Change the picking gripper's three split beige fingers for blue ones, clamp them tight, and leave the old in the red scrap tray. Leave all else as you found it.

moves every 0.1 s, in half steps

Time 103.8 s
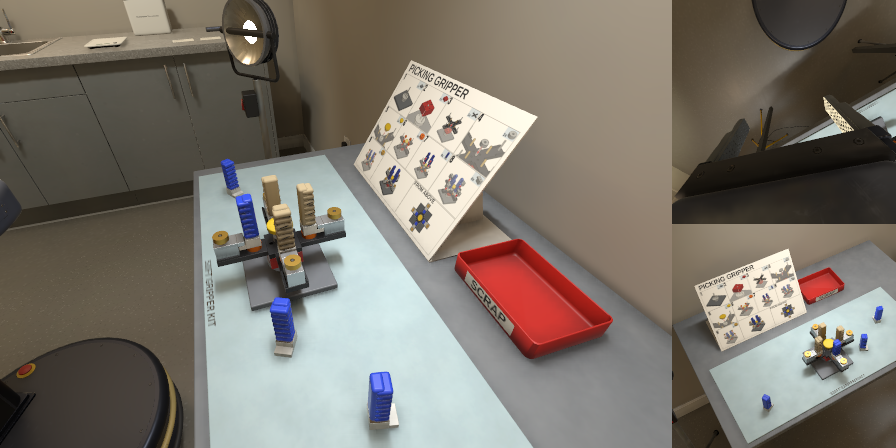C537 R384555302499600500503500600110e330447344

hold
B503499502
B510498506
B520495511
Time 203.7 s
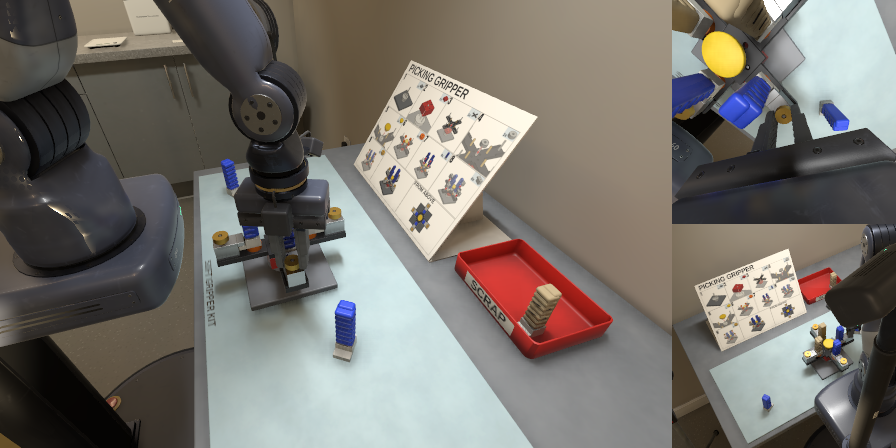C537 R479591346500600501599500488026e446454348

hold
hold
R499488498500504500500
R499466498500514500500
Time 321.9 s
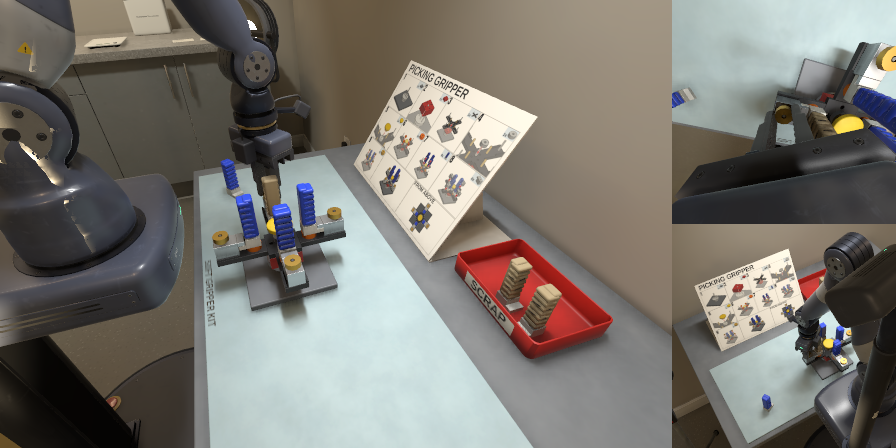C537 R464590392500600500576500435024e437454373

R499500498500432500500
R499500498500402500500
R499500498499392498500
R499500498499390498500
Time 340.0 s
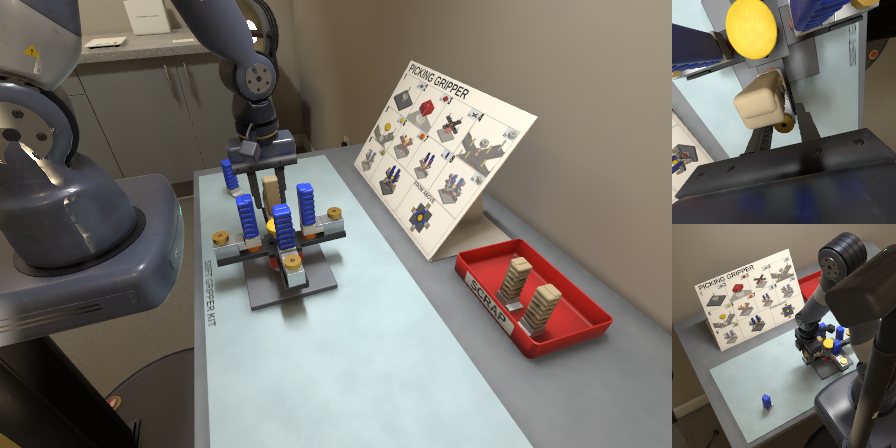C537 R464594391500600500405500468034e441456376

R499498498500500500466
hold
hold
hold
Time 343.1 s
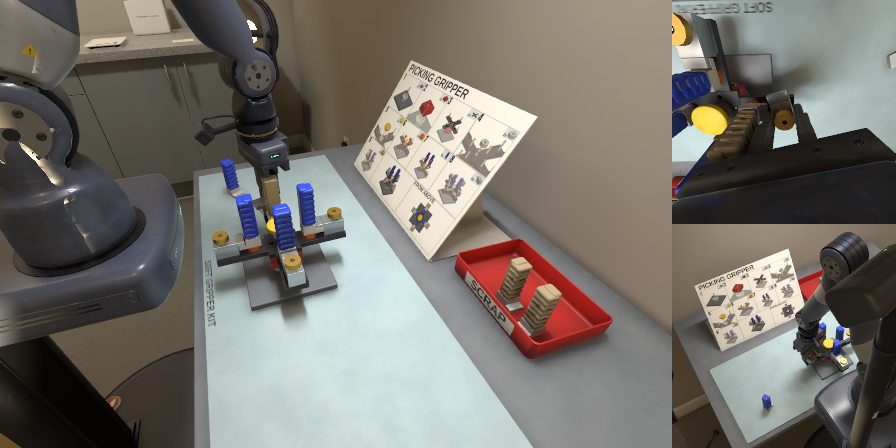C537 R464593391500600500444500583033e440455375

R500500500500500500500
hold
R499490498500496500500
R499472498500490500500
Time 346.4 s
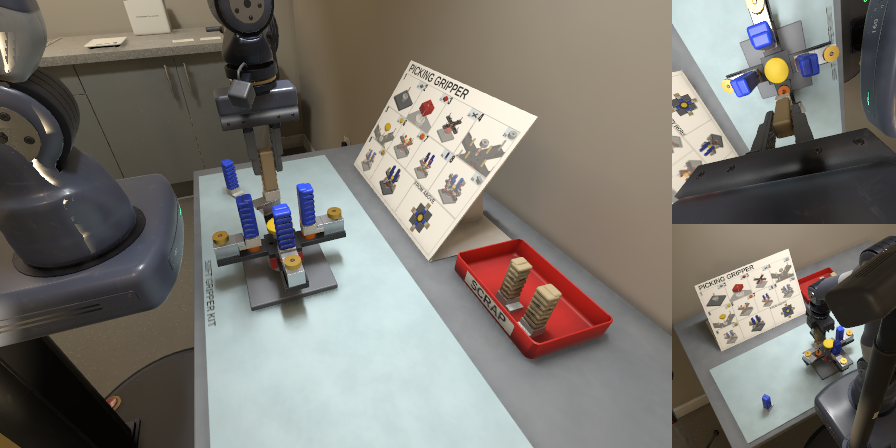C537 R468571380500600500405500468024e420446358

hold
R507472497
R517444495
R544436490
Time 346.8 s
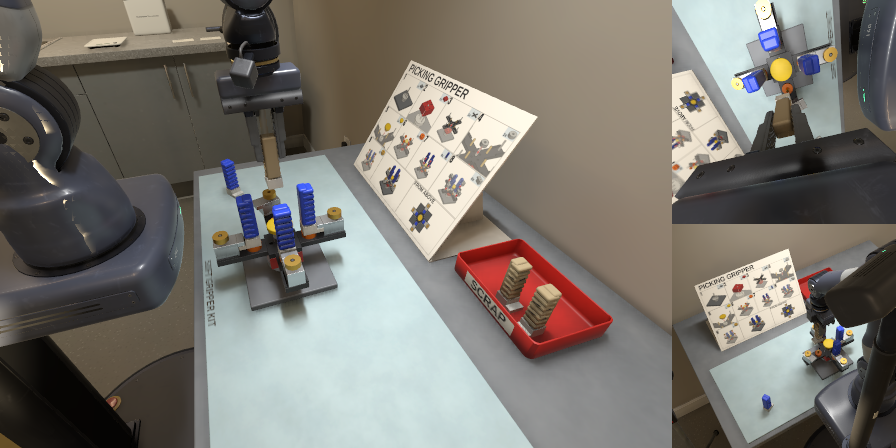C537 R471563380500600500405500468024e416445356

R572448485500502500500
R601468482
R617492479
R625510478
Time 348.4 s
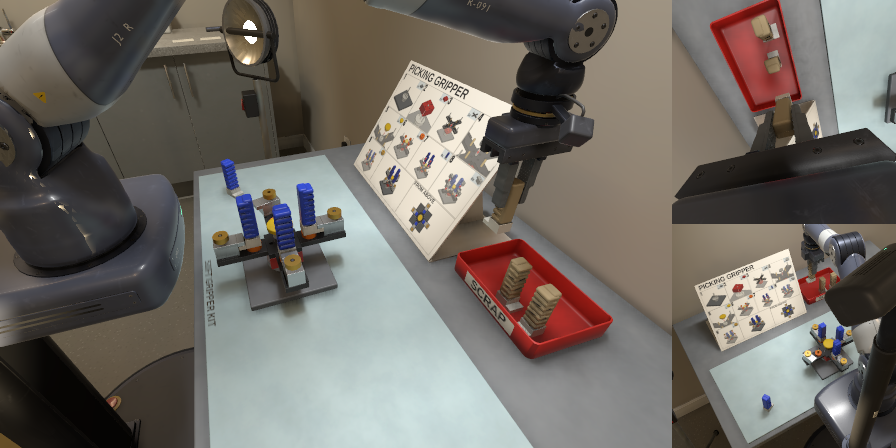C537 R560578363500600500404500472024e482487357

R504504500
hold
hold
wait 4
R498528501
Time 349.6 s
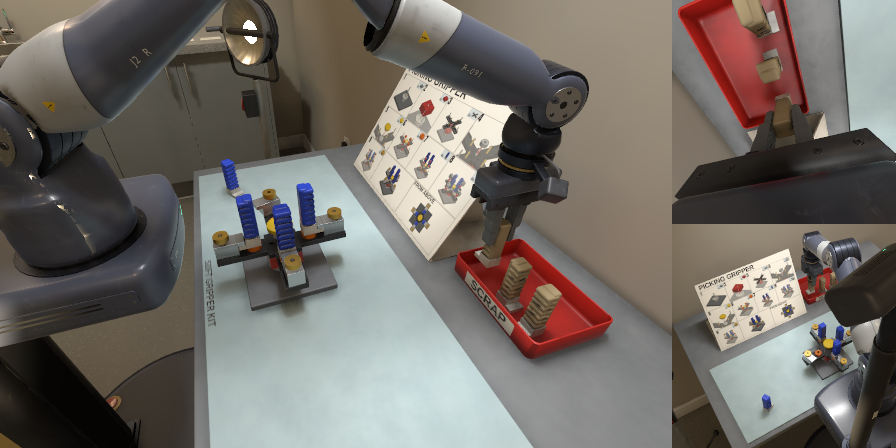C537 R561599363499600500404500472024e487497358

R500552500
R500532500
R497522499
R497510499
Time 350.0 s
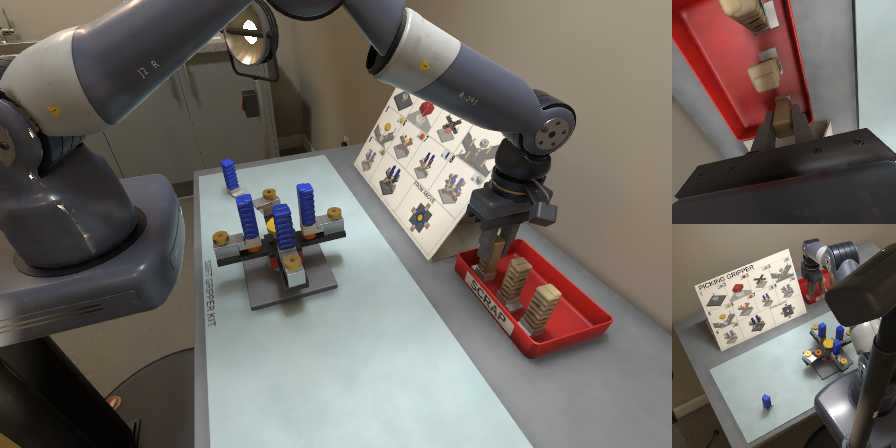C537 R561605363500600500404500472024e489502358

hold
hold
R497500499500500500516
hold
hold
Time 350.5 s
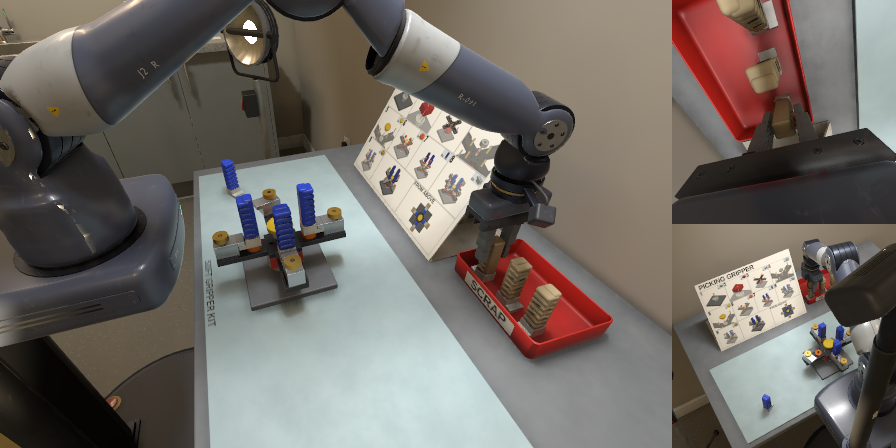C537 R561606363500600500404500472030e489502358

R500498500
hold
hold
hold
hold
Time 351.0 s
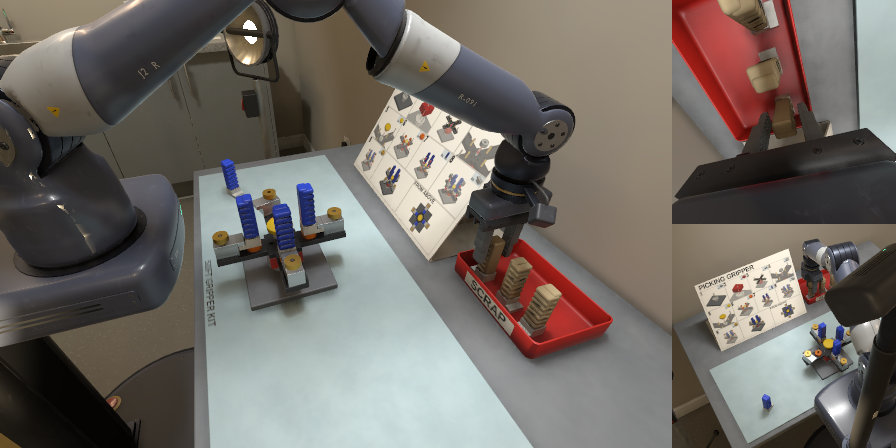C537 R561606363500600500404500472040e489502358

R497468499
R497438499
R499418498
R497414499
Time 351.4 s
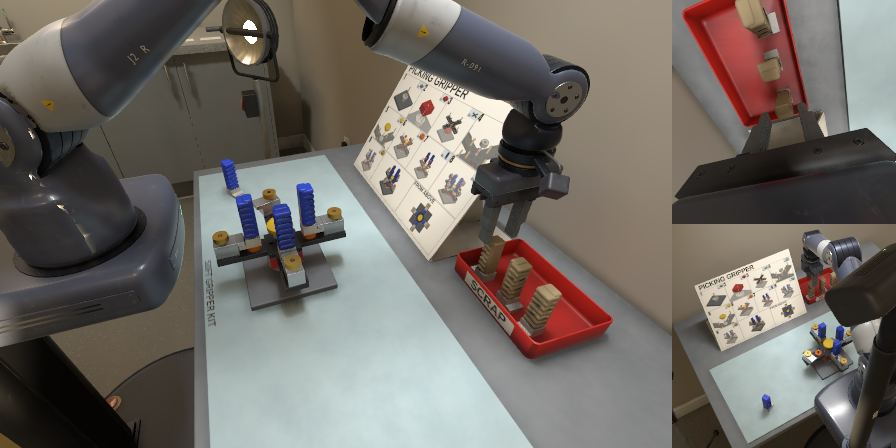C537 R561593363500600500404500472040e486496358

R498410501500504500500
R498414501500514500514
R494442502500546500500
R482470508501578502500
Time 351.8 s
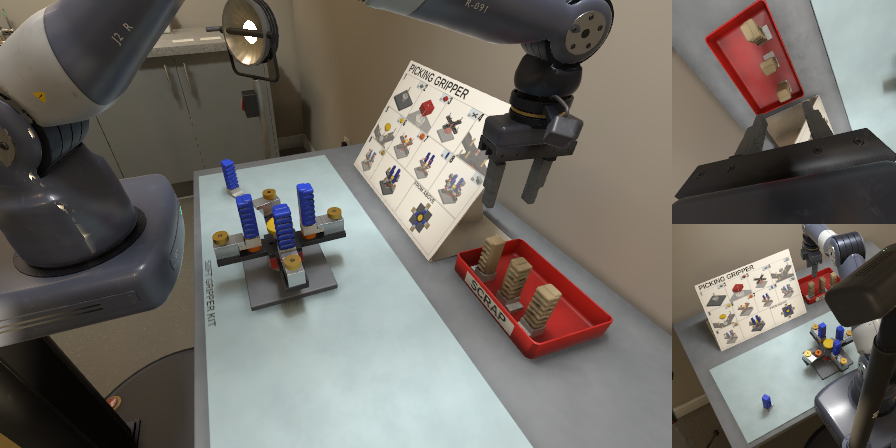C537 R560578364500600500400500496054e482487358

R447490529501578502500
R412500550500564500500
R393506560500556500500
R385510563500556500500
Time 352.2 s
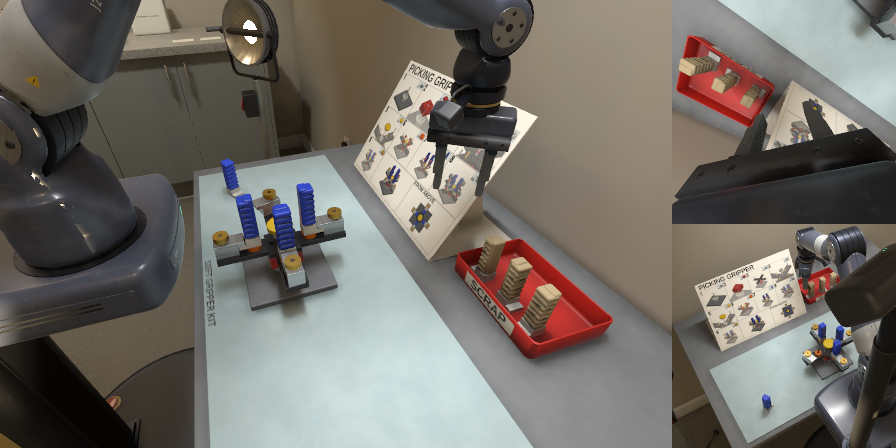C537 R541578375501600500410501544054e472475362

R385512561501554502500
R385512563501554502500
R385512563501554502500
R382512564501554502500
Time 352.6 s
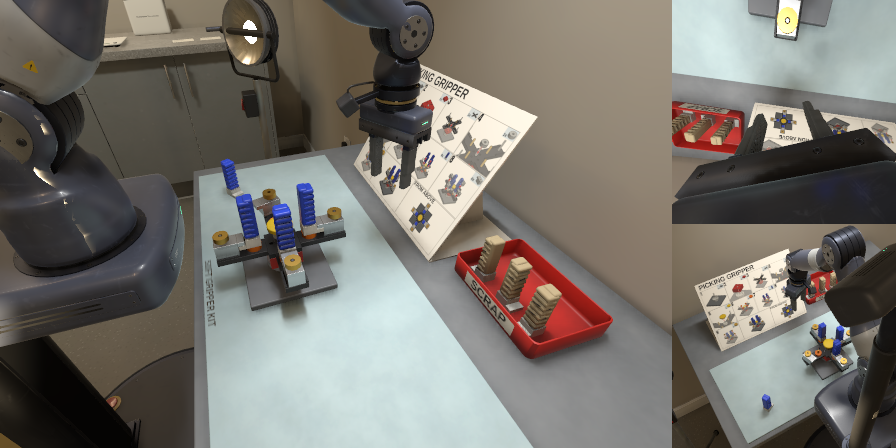C537 R516581389500600500435501576054e459465369

R385512561503554501500
R385512563503554501500
R385512563501554502500
R385512563501554502500
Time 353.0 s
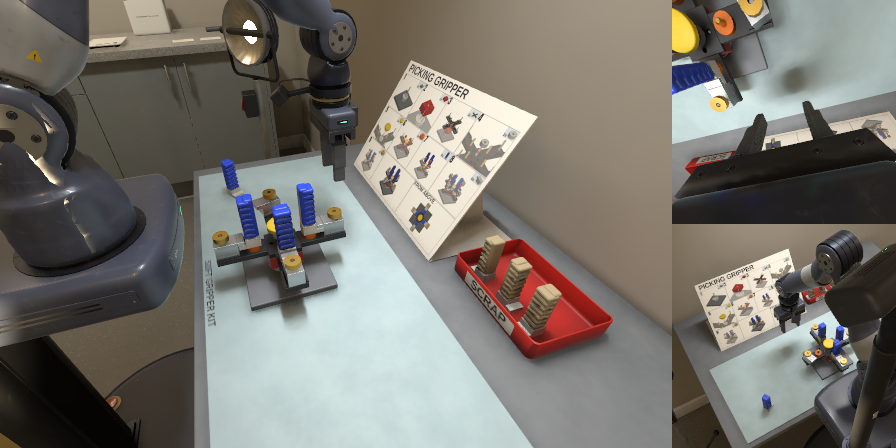C537 R491584403500600500471500596054e448459376

R387512562501554502500
R385512563501556502500
R384512566503556501500
R384512566503554501500
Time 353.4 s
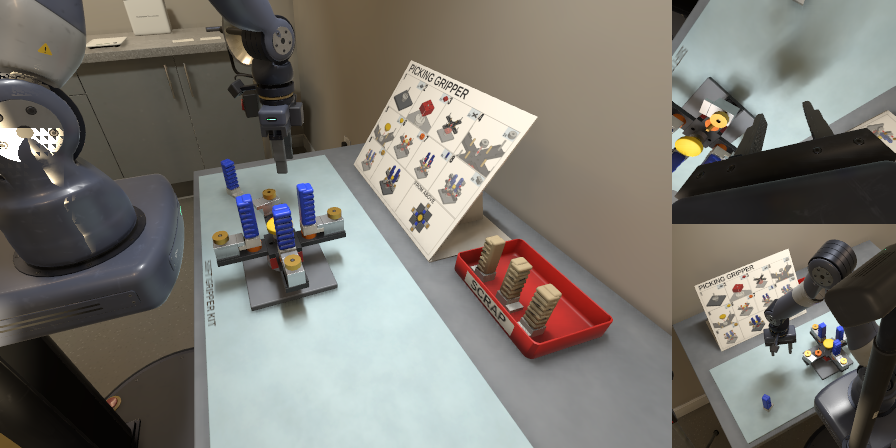C537 R466587417501600500512500599054e437457383

R386512565501554502500
R386512565501554502500
R389512561501554502500
R395512559501550502500
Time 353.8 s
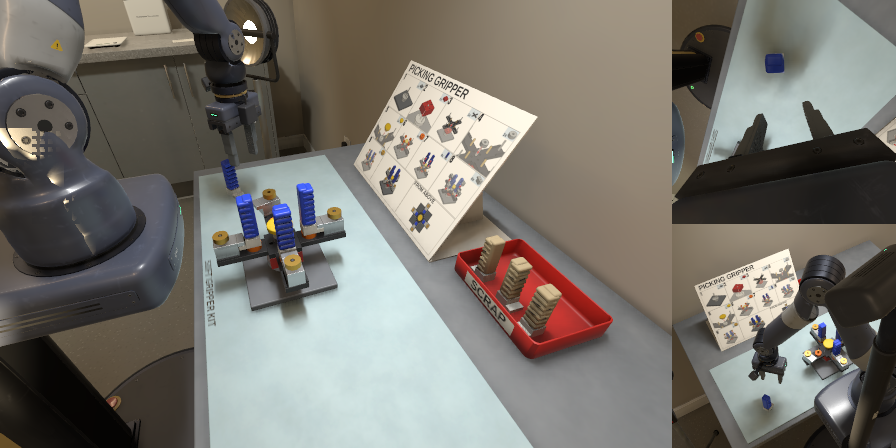C537 R442590431500600499550501587054e425457392

R412510550503540501500
R440506534503530501500
R471502519501516502500
hold
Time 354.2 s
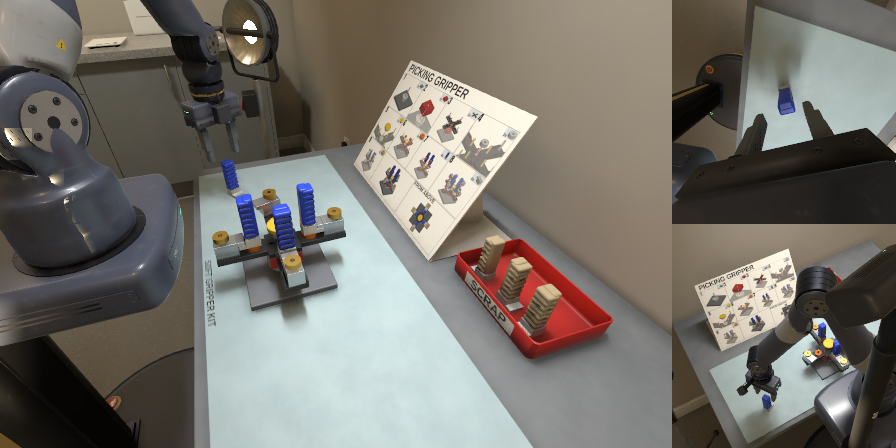C537 R431591438500600499565500576054e418459397

hold
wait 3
R501500497
hold
R501500497
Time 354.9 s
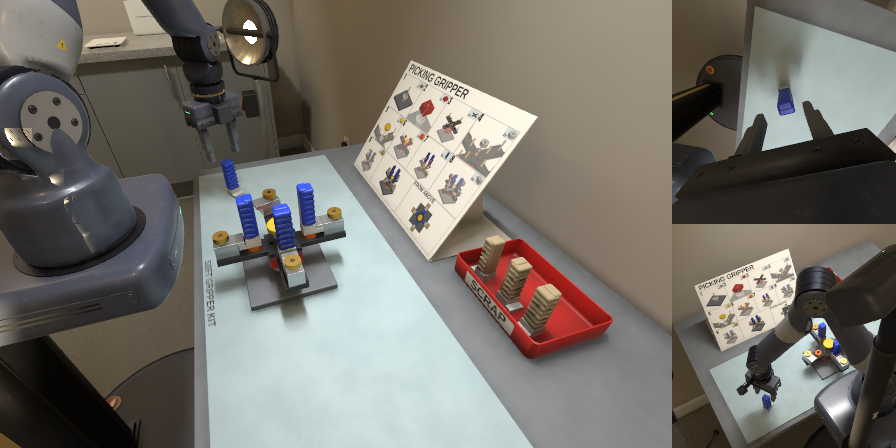C537 R431591438500600500565500576054e419459398

hold
hold
R502518499500508500500
R504540500500516500500
R503562501
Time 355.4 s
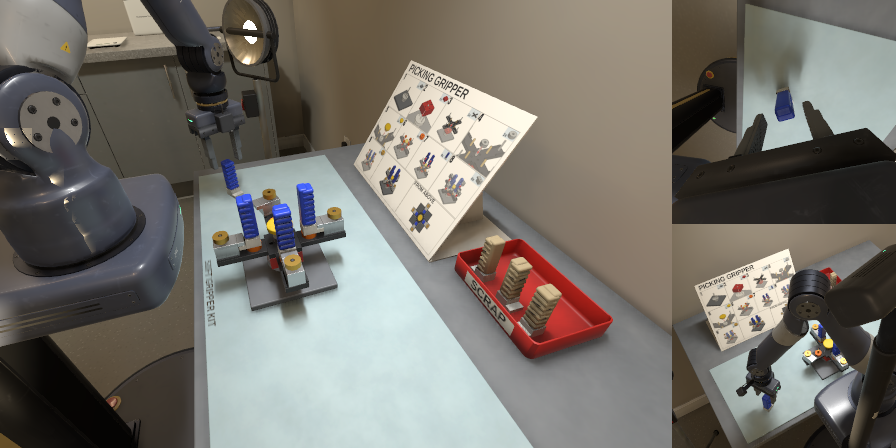C537 R432597438500600499570501572054e420462401

R502574499502504499490
R500568500
R500552500
R499538498
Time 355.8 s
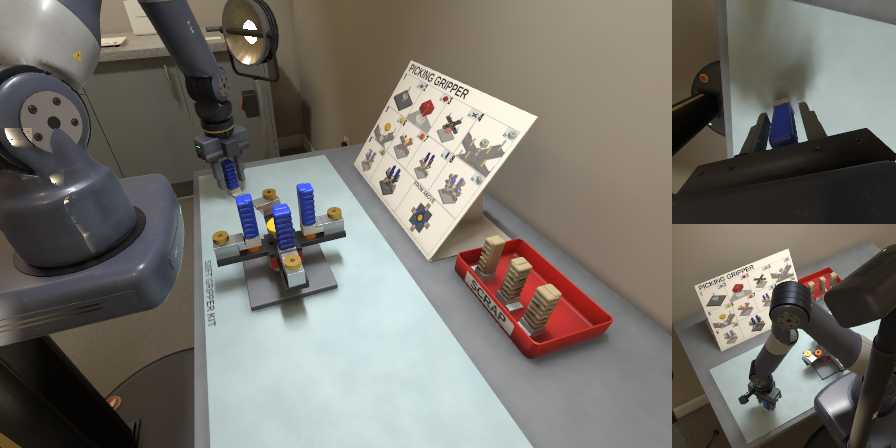C537 R432611438500600500570500571044e423471412

R501528497
R501514497
hold
R499498498
hold
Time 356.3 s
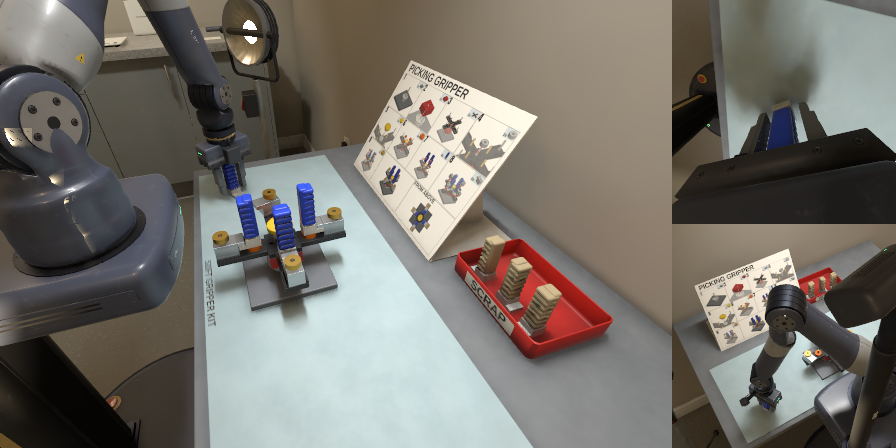C537 R432614438500600500570500571044e424474415

R499498498500500500476
hold
hold
hold
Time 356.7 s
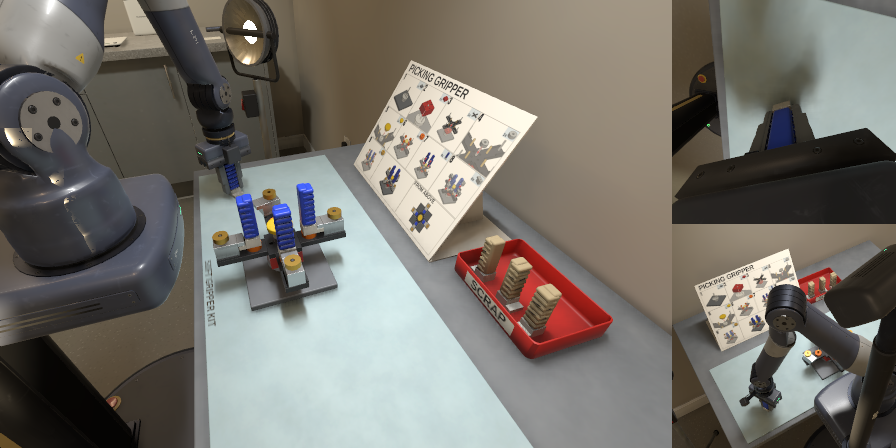C537 R432614438500600500570500571024e424474415

hold
hold
R500496500
R500484500
R499468498
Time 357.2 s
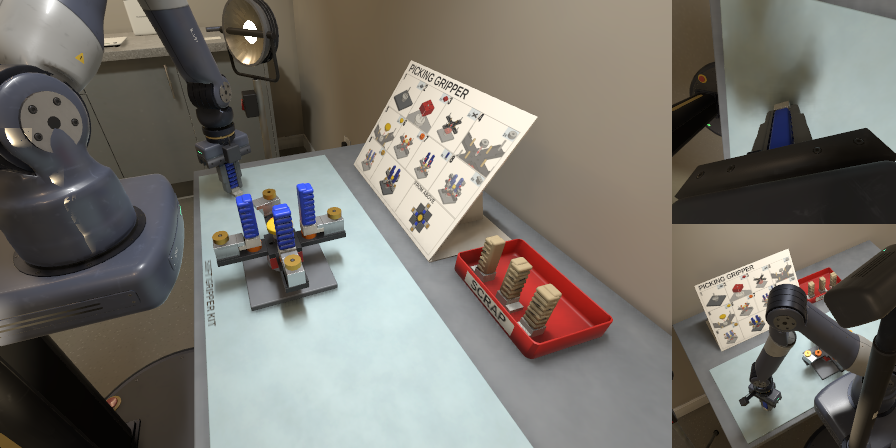C537 R432613438500600500570500571021e424473414

R500452496
R501440497
R500446500
R500460500
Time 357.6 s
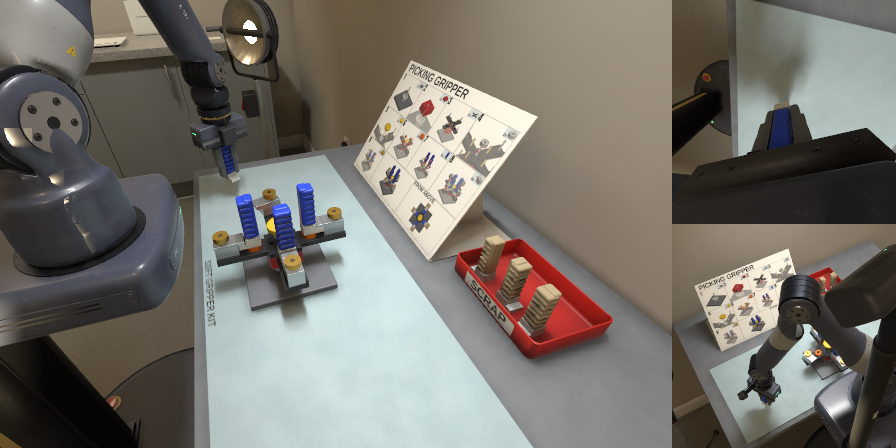C537 R432602438500600500570500571022e421465406

R499478498
hold
hold
hold
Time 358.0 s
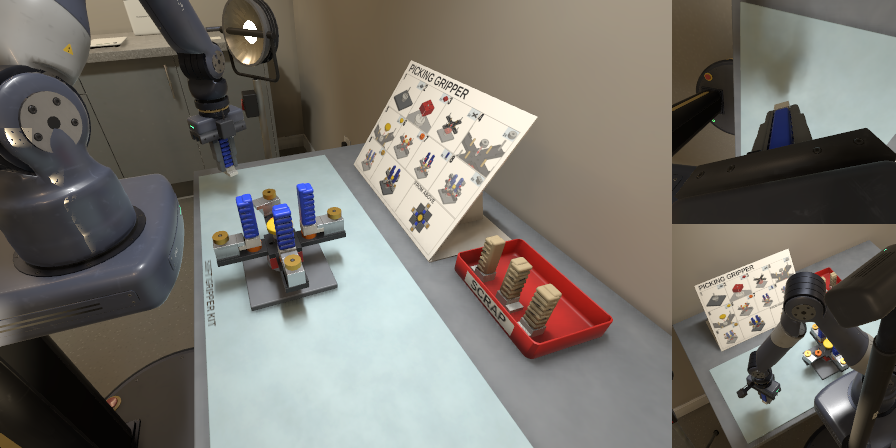C537 R432599438500600500570500571021e421463404

R512490482500476500500
R523480462500450500500
R534472442500428500500
R544466430500410500500
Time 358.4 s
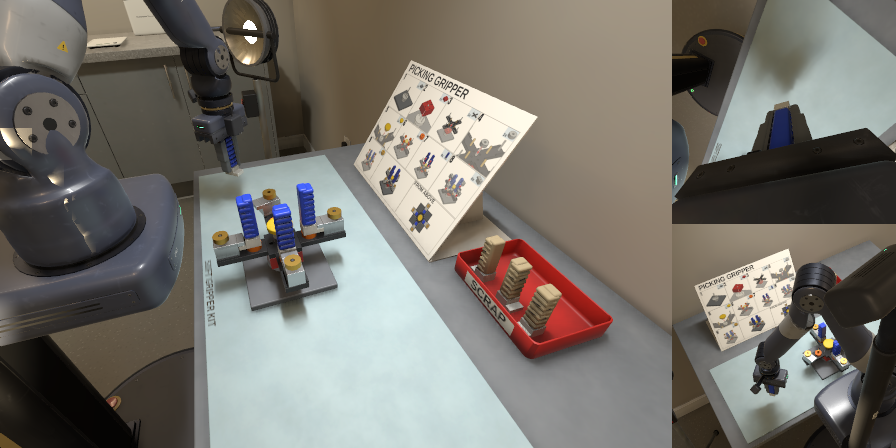C537 R436596431500600500543500590022e423460398

R548462424500402500500
R549460421499398498500
R548460422499396498500
R548460422499396498500
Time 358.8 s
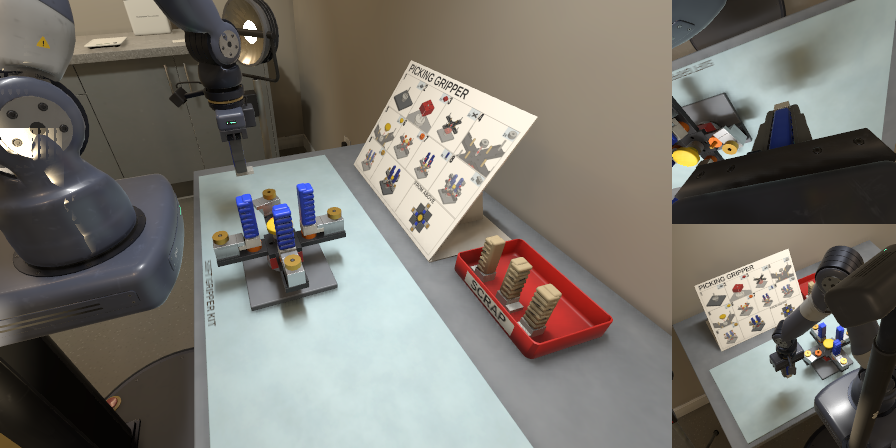C537 R448586412500600501461499592022e425453382

R548462424499398498500
R549462421497398499500
R548462422497400499500
R548462424499400498500
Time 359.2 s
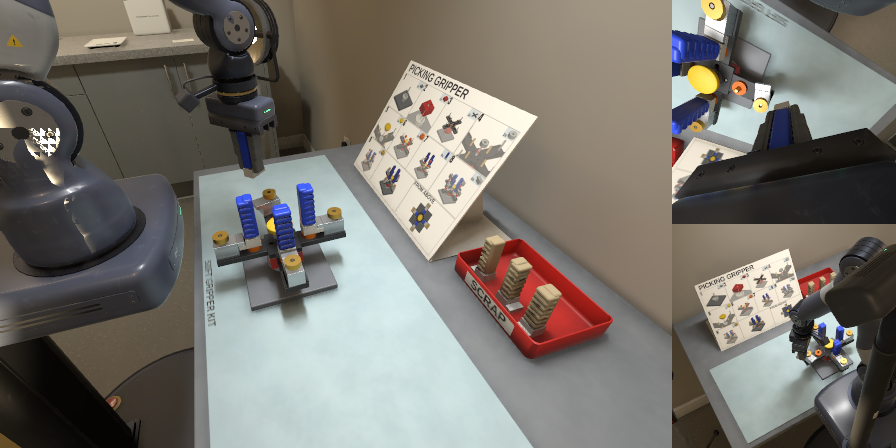C537 R458578396499600501408499540022e424448368

R548462424499400498500
R545466427497404497500
R538484441497420497500
R527508456497442499500
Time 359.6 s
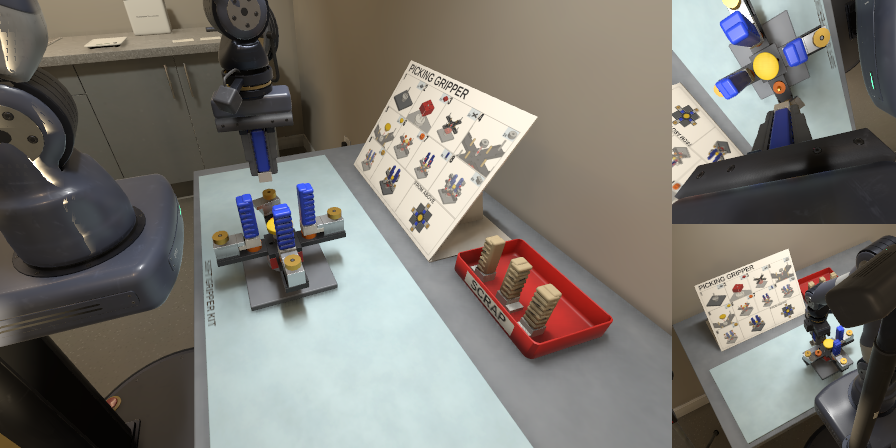C537 R466573382500600501403500477022e421446359

R518536475498468501500
R507558491
R501558497499498498500
R499546498
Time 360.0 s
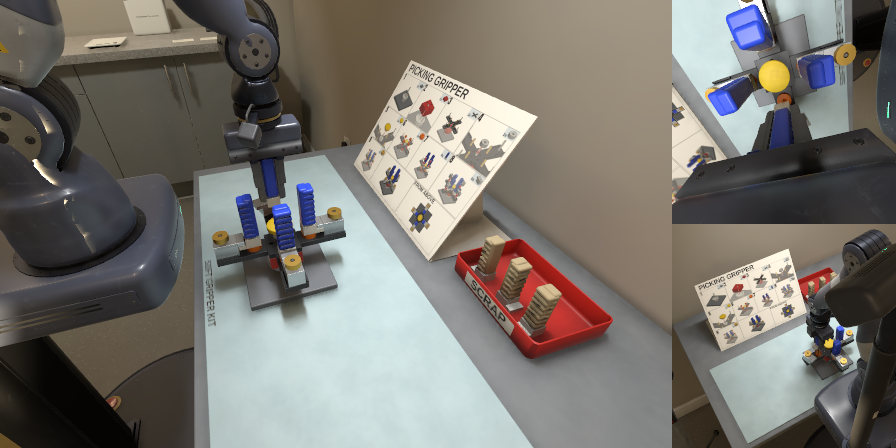C537 R468584380500600500405500468022e432450363

R499524498
hold
hold
R500498500
R500500500
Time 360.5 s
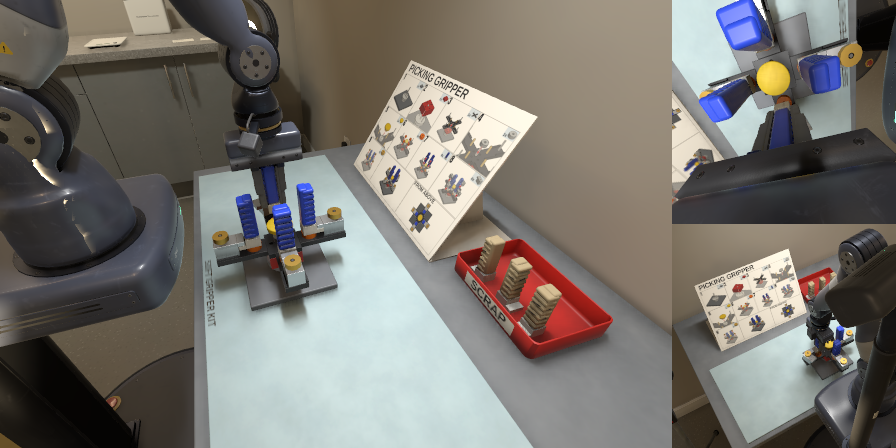C537 R468586380500600500405500468021e435451365

R500506500
R498514501
R499514503
R500510500
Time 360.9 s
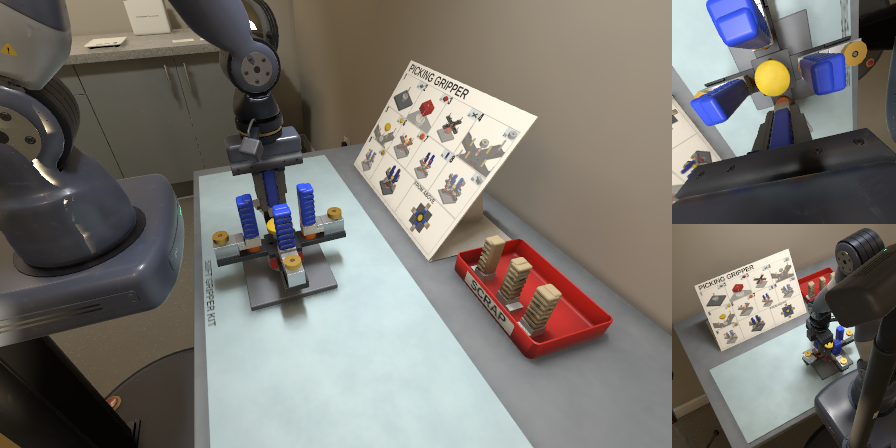C537 R468589380500600500405500468021e438452366

R499508498
R499508498
hold
R500504500
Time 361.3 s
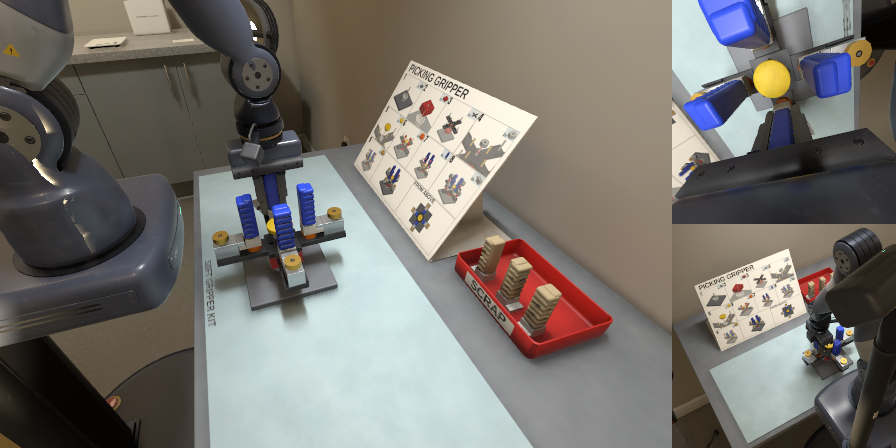C537 R468590380500600500405500468022e439453367

hold
hold
R499504498500500500505
R499510498
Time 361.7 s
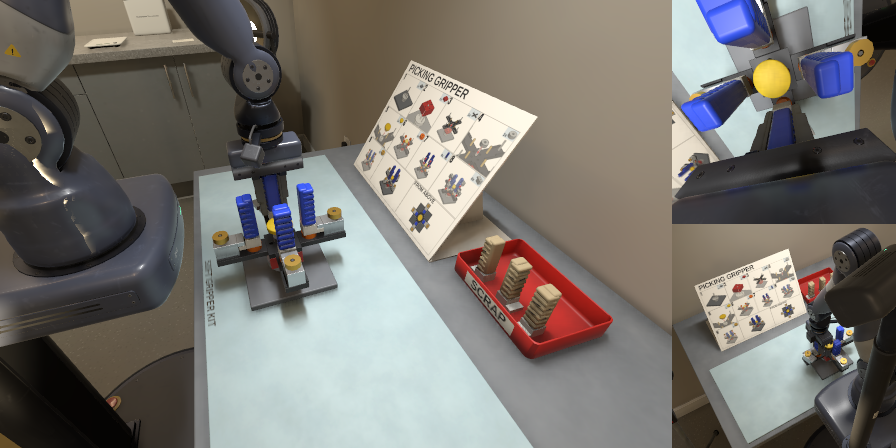C537 R468591380500600500405500468025e440453368

R499512498
R499512498
hold
hold
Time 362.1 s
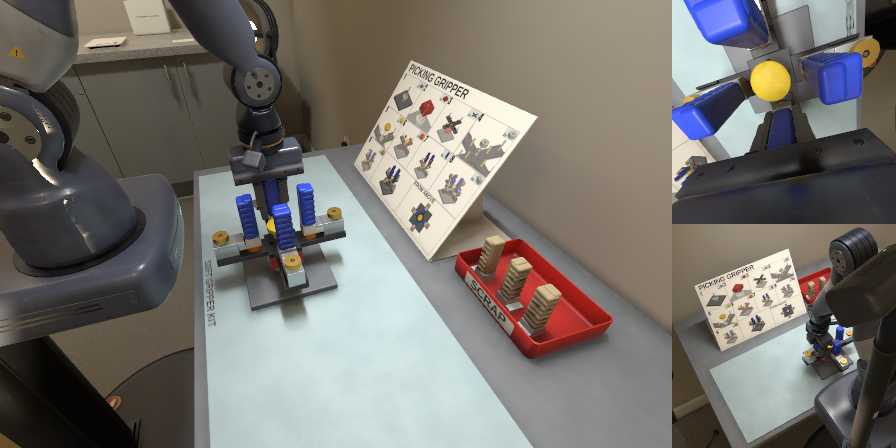C537 R468593380500600500405500468026e442455369

R500504500
hold
R500506500
hold
R500506500500500500504
hold
hold
hold
hold
R500500500
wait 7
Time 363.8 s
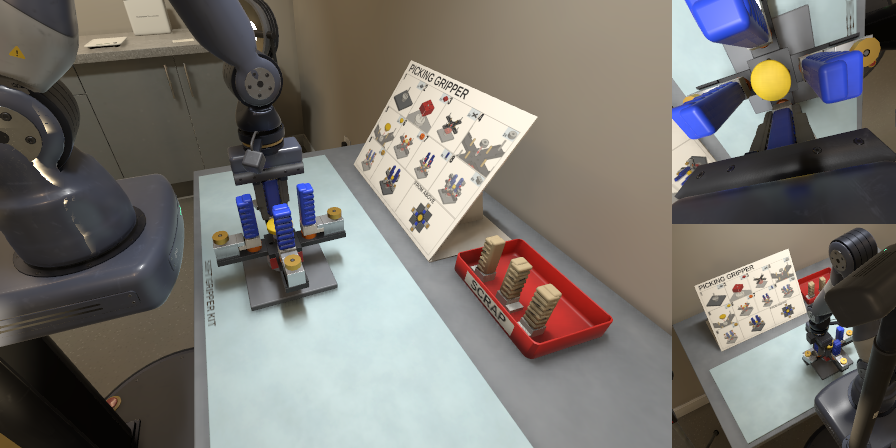C537 R468593380500600500405500468026e442455369

hold
R499500498500500500512
hold
hold
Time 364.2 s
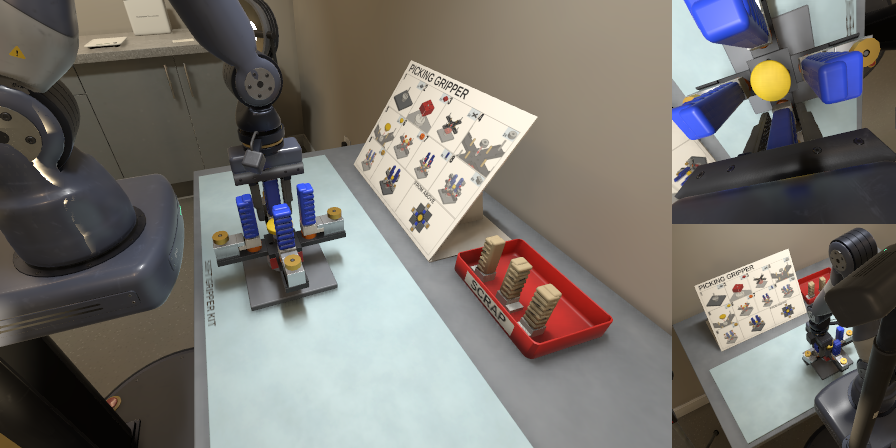C537 R468593380500600499405500468038e442455369

hold
R500488500
R500470500502500499500
R495462509
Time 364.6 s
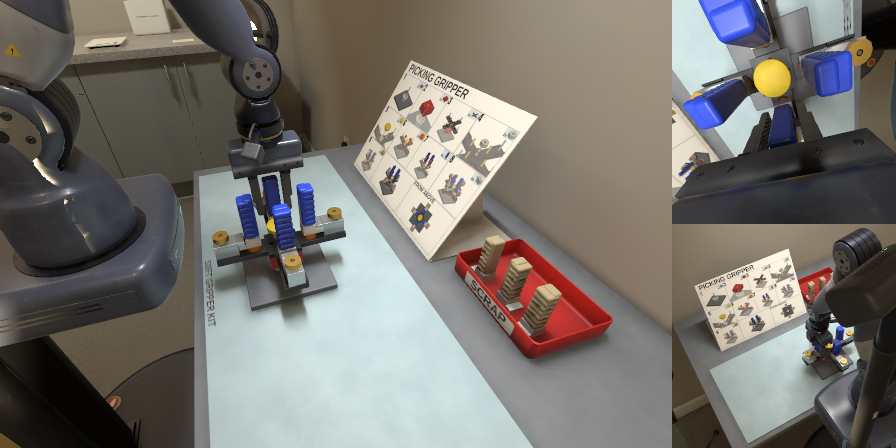C537 R468589381500600500405500468038e439453367

R488466524
R486478540500506500496
R486490545500520500500
R488498538501546502500
